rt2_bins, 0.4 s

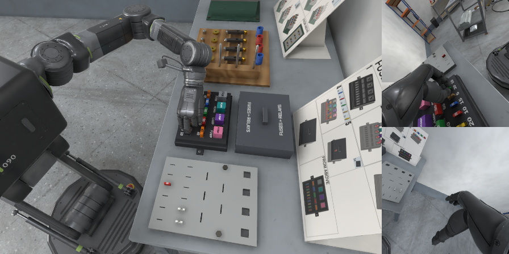R 395 -184 322, 0 0 -100, 100 0 0, 96, tips 15 -12 123, 21 106 124, 4 106 125, -13 107 122, -28 104 102. L 423 303 44, 3 -7 -100, -23 97 -7, 0, tips 16 -40 123, 23 -55 125, 6 -54 125, -11 -43 56, -22 -42 51. Base. Camera 663 -86 655, -30 51 -81, 90 43 -6

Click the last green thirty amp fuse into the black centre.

0 128 128 128 128 128 128 0 128 128 128 128 128 128 128 128 128 128 128 128 128 128 128 128 129 125 128 128 128 253 128 128 128 128 128 128 128 128 128 128 128 128 128 128 128 128 128 128
